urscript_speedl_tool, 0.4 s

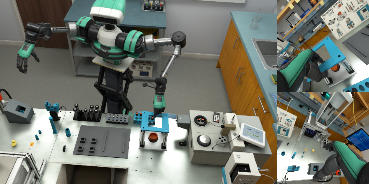R -596 965 1189, 0 100 0, -43 0 -90, 96, tips 15 -12 123, 21 106 124, 4 106 125, -13 107 122, -28 104 102. L 161 1271 1100, -3 99 -10, 6 11 99, 15, tips 15 -26 124, 15 -65 126, 7 -45 62, -10 -42 56, -22 -42 51. Base. Camera 1468, 3 70 72, 100 -4 0

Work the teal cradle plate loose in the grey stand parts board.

speedl(in_tool([0.000, 0.000, 0.000, 0.00, 0.00, 0.00]), a=5) # right
rq_move(0) # right
set_thumb([0.000, 0.000, 0.000]) # right
set_index([0.000, 0.000, 0.000]) # right
set_middle([0.000, 0.000, 0.000]) # right
set_ring([0.000, 0.000, 0.000]) # right
set_little([0.000, 0.000, 0.000]) # right
speedl(in_tool([-0.001, 0.001, 0.014, 0.01, -0.06, 0.02]), a=5) # left
rq_move(254) # left
set_thumb([0.000, 0.000, 0.000]) # left
set_index([0.000, 0.000, 0.000]) # left
set_middle([0.000, 0.000, 0.000]) # left
set_ring([0.000, 0.000, 0.000]) # left
set_little([0.000, 0.000, 0.000]) # left
set_base([0.000, 0.000, 0.000])
